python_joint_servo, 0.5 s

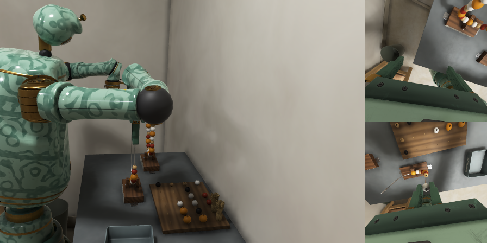R joints 104 39 -84 130 137 -116 137, 364 -129 234, 0 0 -100, -12 -99 0, 19. L joints 81 79 -63 133 135 -121 95, 360 332 214, 0 -1 -100, 1 -100 1, 110. Torso joints 276. Base. Camera 123 -1173 583, 35 90 -25, 94 -35 6
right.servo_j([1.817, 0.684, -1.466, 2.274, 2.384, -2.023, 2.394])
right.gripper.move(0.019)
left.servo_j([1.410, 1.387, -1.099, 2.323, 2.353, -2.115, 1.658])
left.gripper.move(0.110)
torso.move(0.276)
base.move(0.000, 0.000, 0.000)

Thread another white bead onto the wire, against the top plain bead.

right.servo_j([1.799, 0.684, -1.471, 2.278, 2.358, -2.015, 2.392])
right.gripper.move(0.000)
